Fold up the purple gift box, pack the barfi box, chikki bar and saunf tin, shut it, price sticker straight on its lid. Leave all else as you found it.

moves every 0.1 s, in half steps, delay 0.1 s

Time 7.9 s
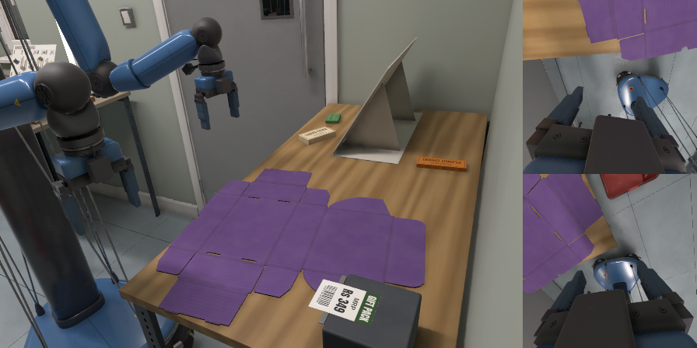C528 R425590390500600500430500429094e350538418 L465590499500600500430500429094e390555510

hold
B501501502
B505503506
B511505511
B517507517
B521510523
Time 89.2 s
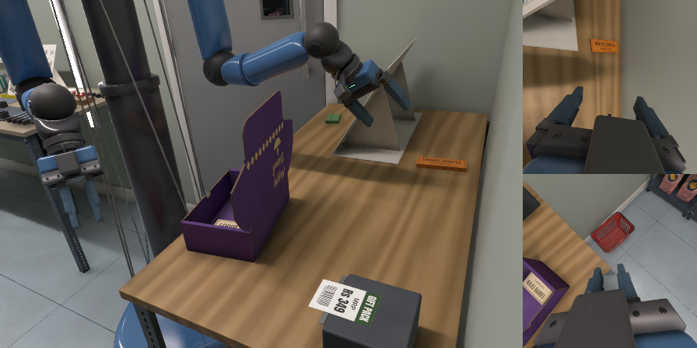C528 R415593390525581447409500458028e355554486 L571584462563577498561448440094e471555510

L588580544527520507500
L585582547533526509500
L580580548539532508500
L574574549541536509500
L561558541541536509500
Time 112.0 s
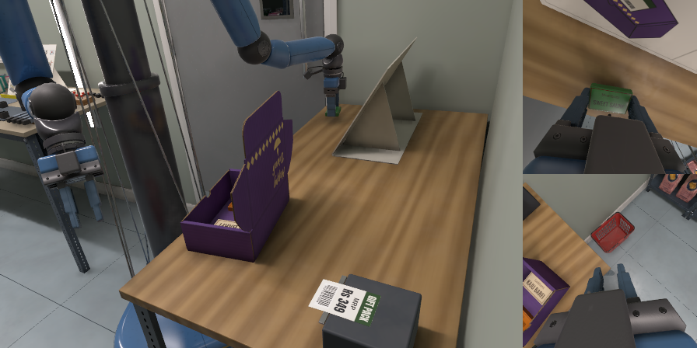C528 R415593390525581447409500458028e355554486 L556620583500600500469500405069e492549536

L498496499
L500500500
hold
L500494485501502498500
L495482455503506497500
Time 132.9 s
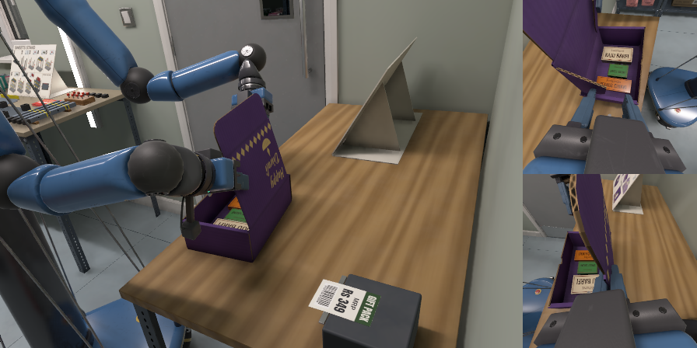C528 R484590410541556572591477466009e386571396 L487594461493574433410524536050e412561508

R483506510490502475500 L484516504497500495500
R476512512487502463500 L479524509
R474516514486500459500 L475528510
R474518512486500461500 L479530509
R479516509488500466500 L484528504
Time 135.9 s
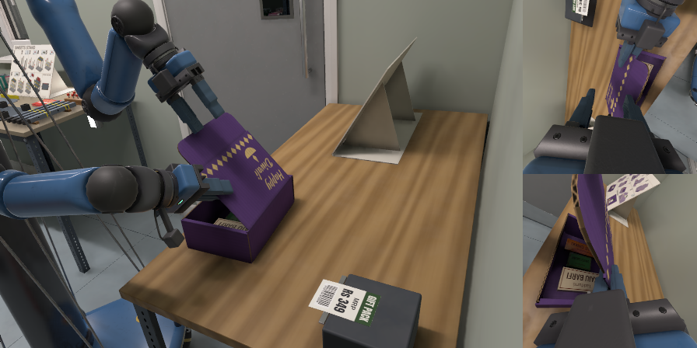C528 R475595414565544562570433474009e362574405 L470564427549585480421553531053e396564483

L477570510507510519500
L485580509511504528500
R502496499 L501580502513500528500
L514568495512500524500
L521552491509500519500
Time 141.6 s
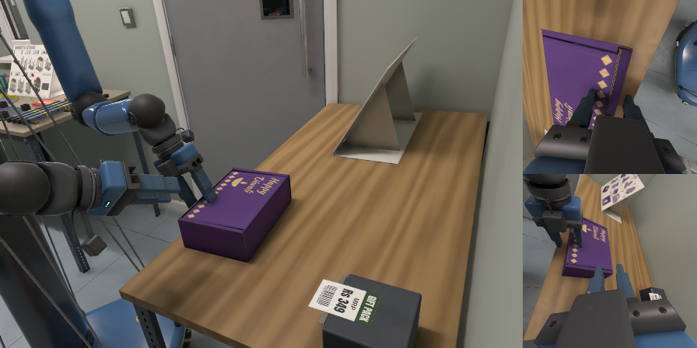C528 R454582396570543558567433469025e354573413 L457614433538591482418542539052e379572500

hold
R518508486518520517516 L500490500
R534516474536542536500 L500474500
R539518469545552541500 L502452499
R542518468547556540500 L502442501
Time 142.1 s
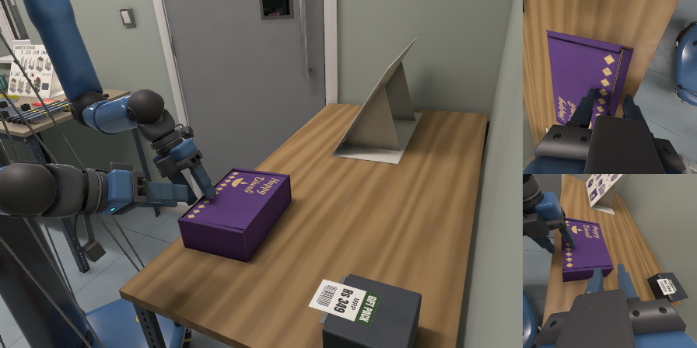C528 R459585392573545551568453444036e355573411 L457610433538591482418542539052e379572499

R542518466548556538500 L500462500
R542518466549558534500
R545518464550560530500 L500498500
R545520464553560527500
R545518464553560520500
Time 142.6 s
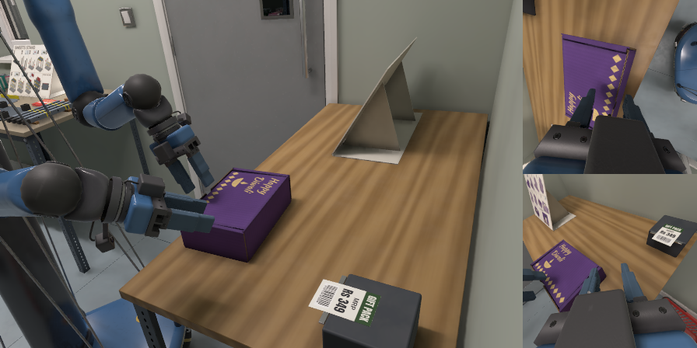C528 R471590382581550531531509405041e358573408 L458603433538591482418542539052e380572498

R543518464553562518500
R543518464556562515500
R545516464556562509500
R543518464557562505500
R543516462556560500500
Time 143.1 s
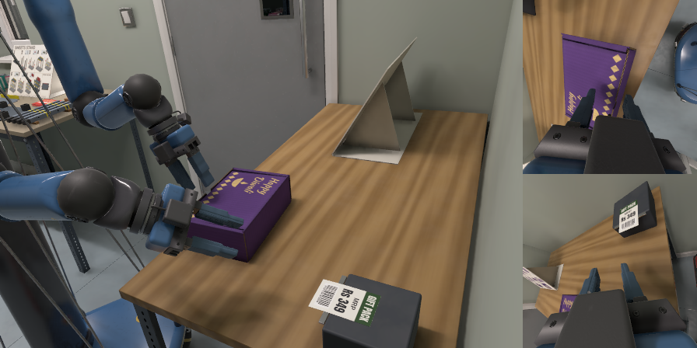C528 R484595372586551508473558423041e363574405 L458603433538591482418542539052e380571498

R543516462557558497500
R543516464558558493500
R545516464557556488500
R548514467556552484500
R544516474553546481500
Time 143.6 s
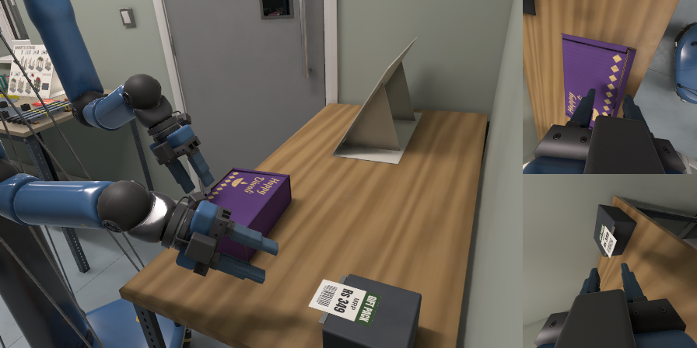C528 R497600362588546487453587486041e371573401 L458603433538591482418542539052e380571498

R540516482546536481500
R523508490528520489500
R507502498509508496500
hold
hold
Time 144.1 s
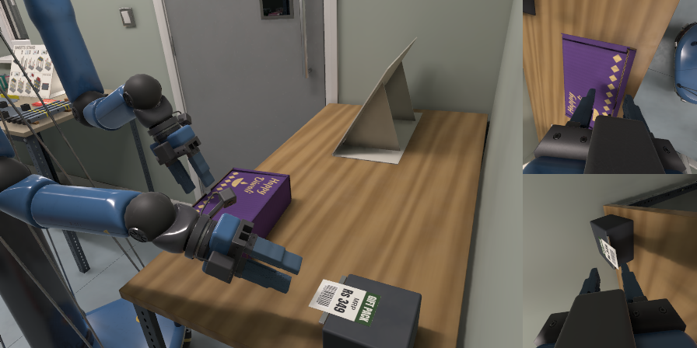C528 R504603358589541479463591521041e377573399 L458603433538591482418542539052e380571498

hold
hold
R520518495
R540534490
R542530490
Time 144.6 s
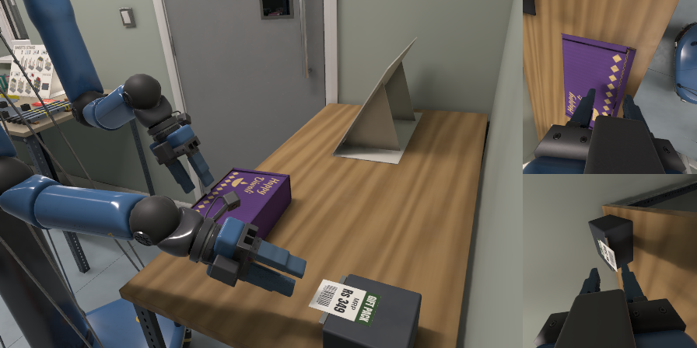C528 R507605358589541479463591521041e379572398 L457603433538591482418542539052e380571498

R533520492500500500490
R520510495
R509502498
hold
R500498500
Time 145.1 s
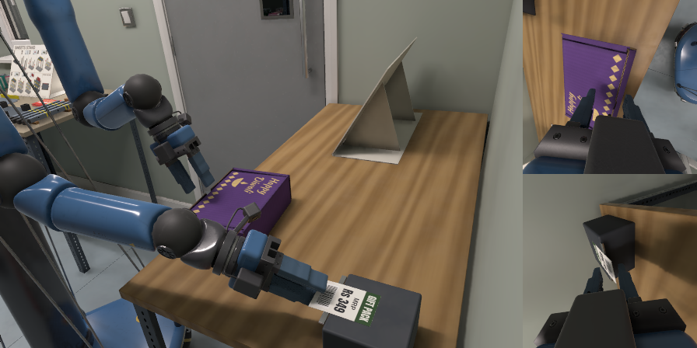C528 R513609356589541479463591521031e387570395 L458603433538591482418542539052e380571498

R500500500500500500470
hold
hold
hold
hold
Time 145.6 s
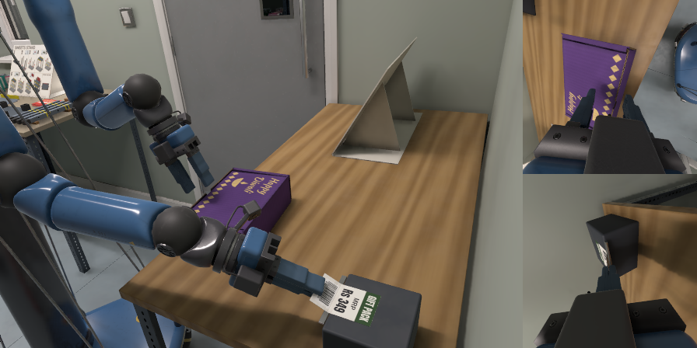C528 R514608356589539479464591520000e388570395 L457603433538591482418542539052e380571498

hold
R498502501 L520496495490472520496
R496492501 L537492493480442538500
R493478502 L550490493477432548500
R490466506 L555492496476432550500
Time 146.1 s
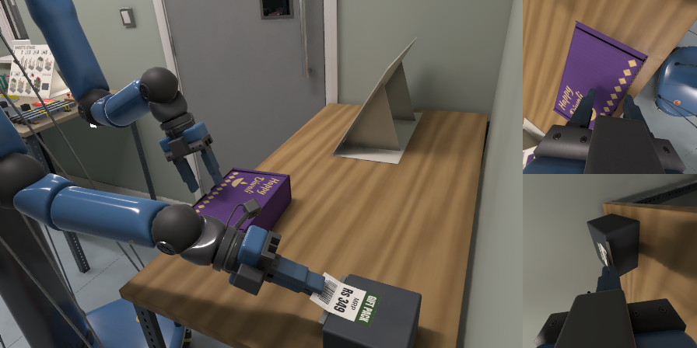C528 R513607356589540479464591521000e387570395 L463602432525595482404527510052e387569494

R487456509 L566494501476432550500
R484456512503498505500 L576498504476434550496
R482462520511490522500 L578496502481438547500
R482466530520482541500 L569490496484442543496
R473464549526478550500 L542470476486442544500
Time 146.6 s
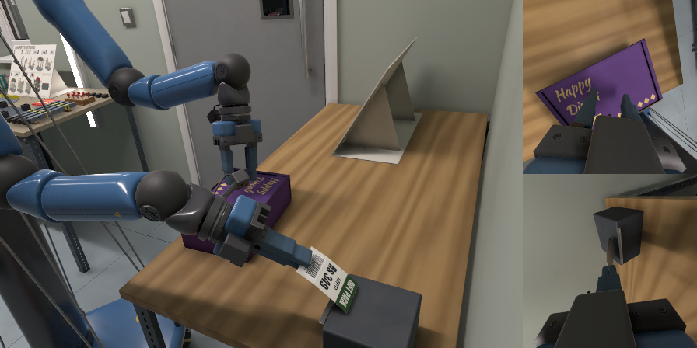C528 R509596360585552486452585524000e384571397 L483601432494595469417478449040e413557487

R461460568527478553500 L511450457490442545496
R448458587525476554500 L490466458494448540500
R437456603525476552500 L480498468496458532496
R427462611523480545500 L482510483497476518500
R419472609519484538500 L493504494498492506496
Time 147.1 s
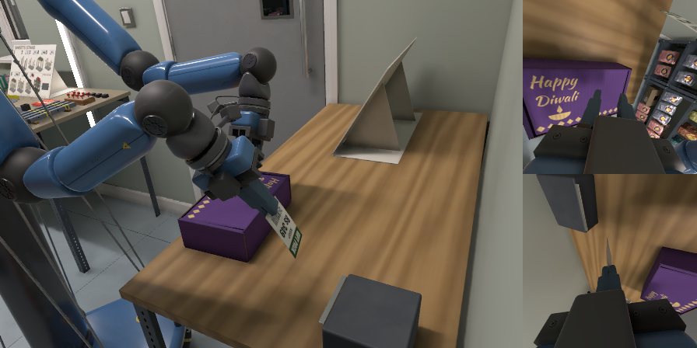C528 R496585382550585517415545526000e396567394 L483595423479587455461451422032e424547484

R413482601513486530500
R406490595510488523500 L500498500500500500496
R402500590509492515500
R401508585502496507500 L498500499500500500496
R411516586497500495500
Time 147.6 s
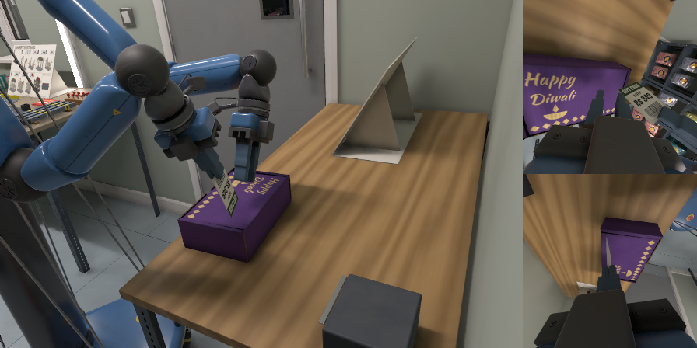C528 R471582409529591529405524521000e389570400 L483596422478587455463450422020e424547484

R425524588491504481500 L499498502500500500496
R467530576483512462500
R520532557476520444500 L500500500501500498496
R549530534473522437500
R560528516474520435500 L501500498500500500497
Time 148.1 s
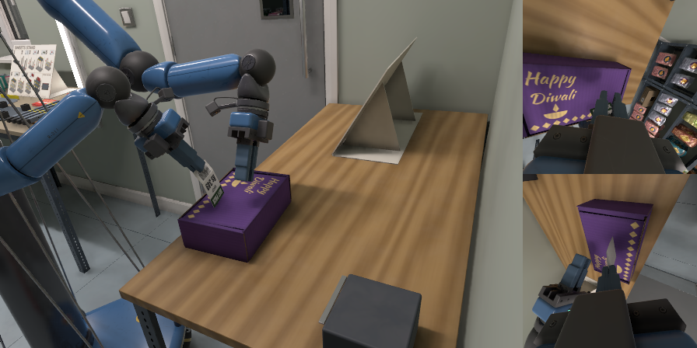C528 R463589428560579509421557524000e359574403 L483595423479587455463450422012e424547484

R554526506475518438500
R537526502480516445500 L502500501500500500497
R520520501485512457500
R508510502492504477500
hold
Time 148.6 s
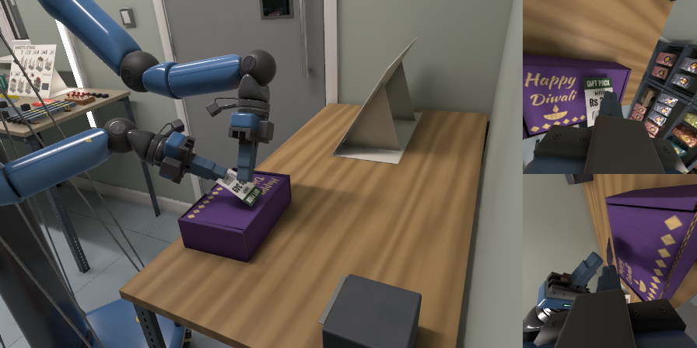C528 R473596429590542486461590518000e351573397 L483596422479587455463450422000e424547484

hold
R490518506500502500500 L491508504
R482536512 L483520510
R485536510 L485528509
R488528505 L495530503
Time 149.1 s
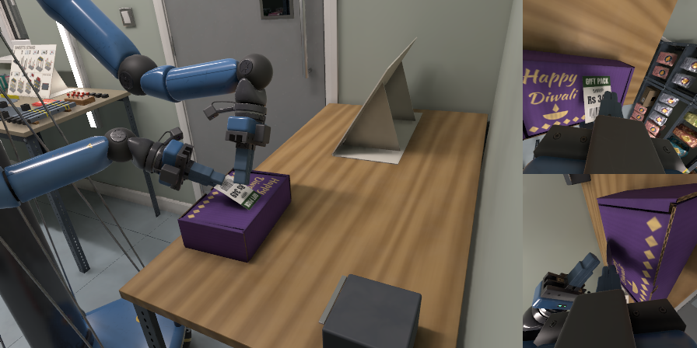C528 R471601431590541486462591518000e351572396 L481599424479587455463450421000e422549485

R491524502 L500532500500502500500
R493520502 L500532500
R495514503 L500528500
R497508503 L500524500
L500518500
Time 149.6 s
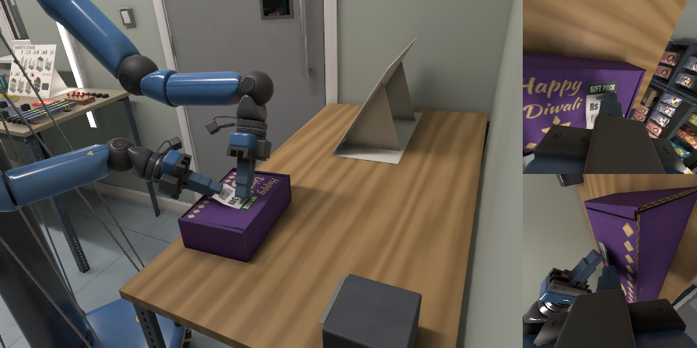C528 R469606432590541486462591518000e351572395 L481607424478587455463450422000e422550485

L500514500
L500512500
R498498499500500500511
L500510500
hold
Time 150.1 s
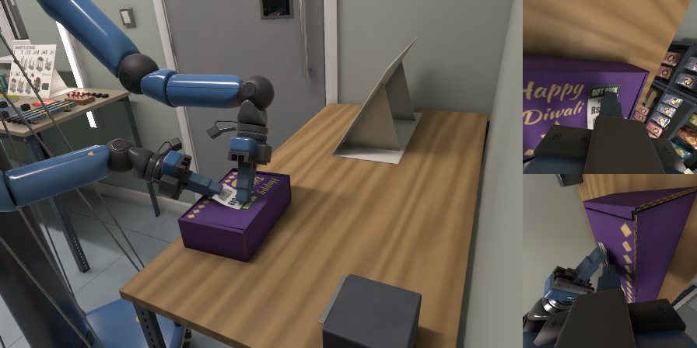C528 R469606432590541486462591518002e351572395 L481609424478587455462450422000e422549485

hold
hold
R496496501
R487492501
R479490503
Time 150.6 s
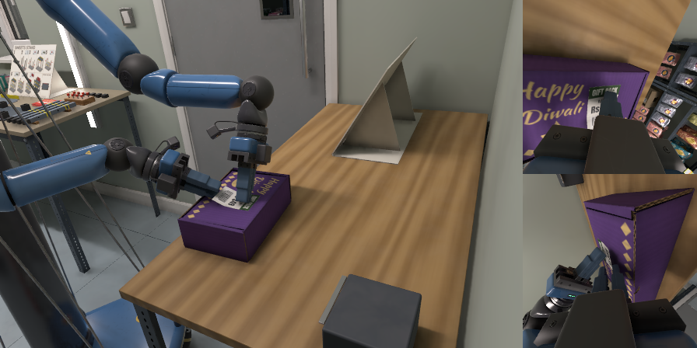C528 R467605432590541486462591518012e350572395 L481609424479586455462450422000e422549485

R472486505
R465484505
R465484505
R481490503
hold
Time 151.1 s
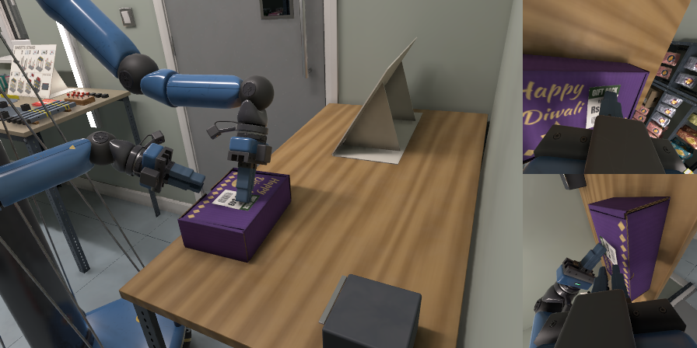C528 R458601434590541486462591518012e347571389 L481609424479587455462450422000e422549485

R502500499
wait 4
R504502501
hold
hold
hold
R498482493 L498494499
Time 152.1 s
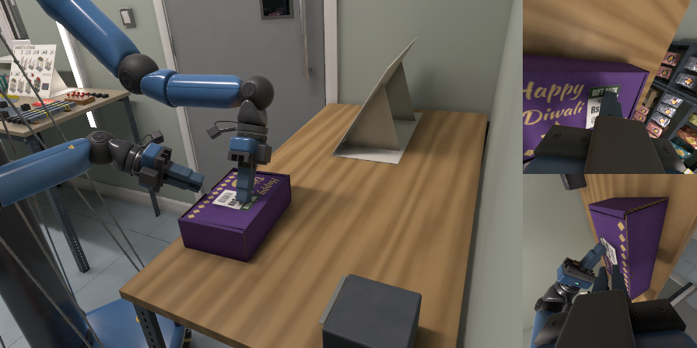C528 R458601434590541485462591518012e347571389 L481609424479586455462450422000e422549485

R494466484502500501519 L493480502
R485458463 L480480507
R473456445500500500539 L467492514
R465452437498500499500 L472506513
R466452433 L484516506
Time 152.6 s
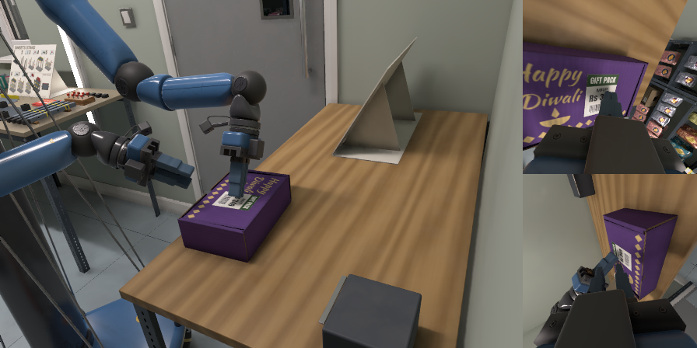C528 R454592424590541486461590518030e339568385 L476606426479587455462450422000e418554487

R476462444 L493518502
R484474460 L500516500
R493486480 L502510501
L502504501
L499492502
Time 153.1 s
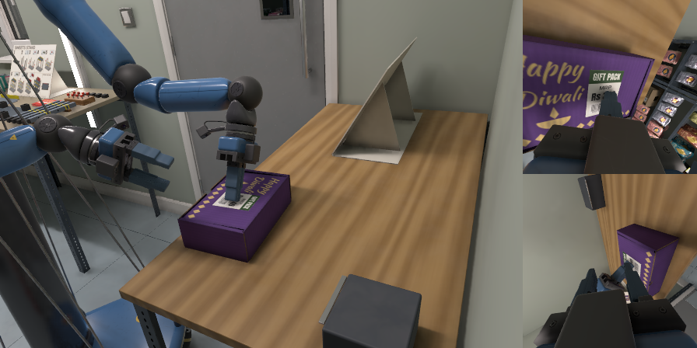C528 R449584413590541486462591518051e326563383 L475609426479587455462450422000e416555488

L495480503
L483480508
L472492513
L474506512
L486516507
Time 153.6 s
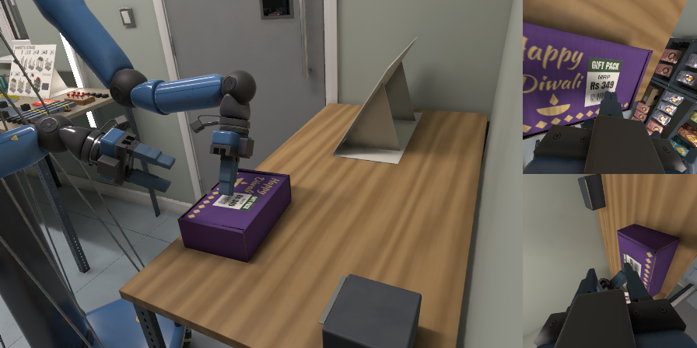C528 R449584413590541486462591518051e326563383 L471606429479587455463450422000e412558490

L496518501
L500516500
hold
L500504500
hold
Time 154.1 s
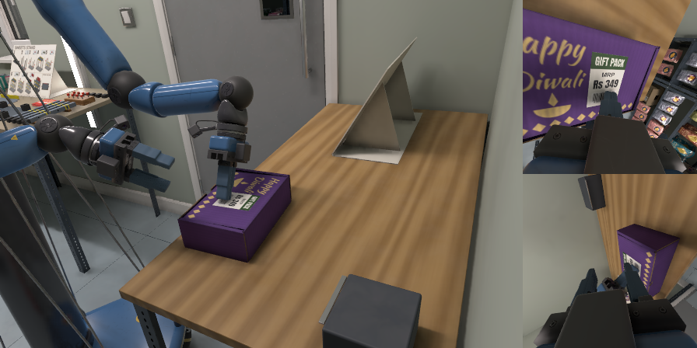C528 R449584413590541486462591518051e326563383 L470609429479587455462450422000e410559490

hold
L505488505
L509470515500500500530
L517458536
L524456556500500500540
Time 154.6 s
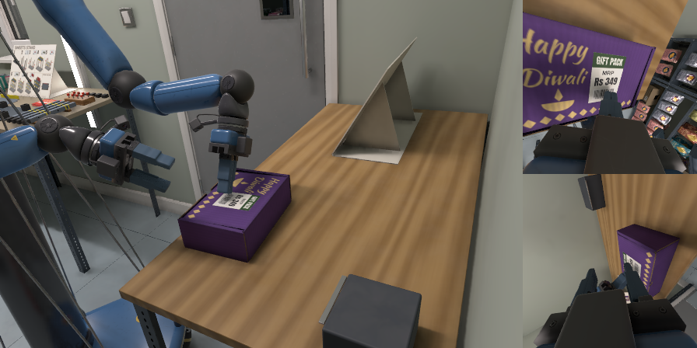C528 R449584413590541486462591518051e326563383 L471605431479587455462450422000e411559491

L530452566499500502540
L530454566499500502540
L527462555500500500538
L519472538
L509486519
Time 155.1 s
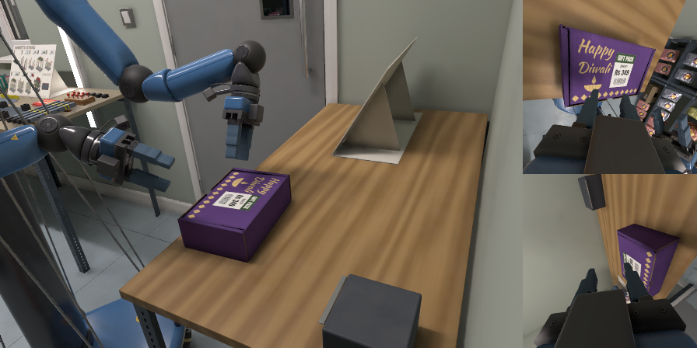C528 R449584413590541486462591518051e326563383 L479593448479586454463450422048e416558497

hold
R498500499 L500500500
hold
hold
hold
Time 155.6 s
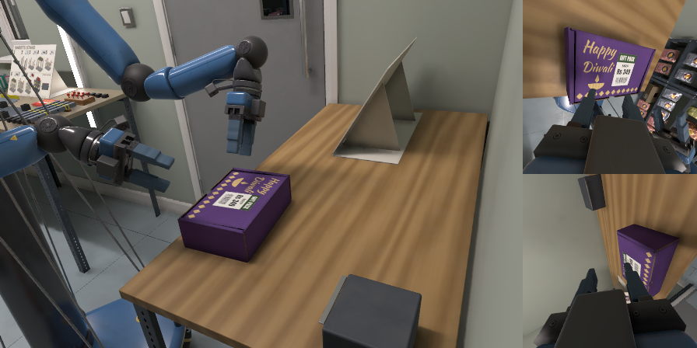C528 R449584413590541486462591518051e326563383 L480592449478586455463450422050e417557497

hold
hold
hold
hold
hold
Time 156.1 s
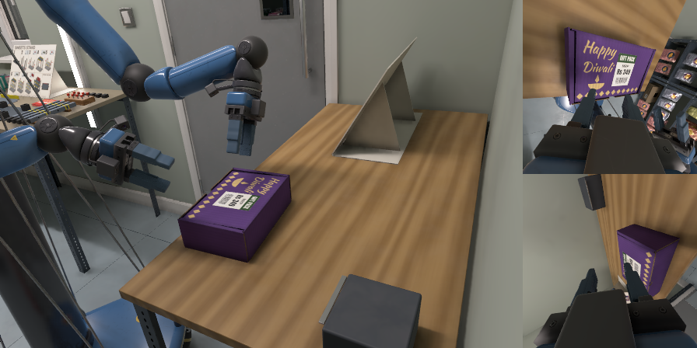C528 R449584413590541486462591518051e326563383 L480592449478586455463450422050e417557497

done
